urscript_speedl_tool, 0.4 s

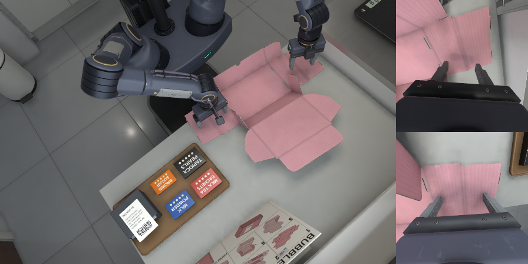R -94 1036 459, 0 100 0, -85 0 -52, 100. L 244 993 636, 0 100 -9, 98 1 17, 65. Base. Camera 1051, -13 92 36, 99 14 0

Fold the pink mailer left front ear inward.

speedl(in_tool([0.000, 0.000, 0.000, 0.00, 0.00, 0.00]), a=5) # right
rq_move(23) # right
speedl(in_tool([0.184, -0.040, -0.006, -0.12, -0.20, 0.60]), a=5) # left
rq_move(247) # left
set_base([0.000, 0.000, 0.000])
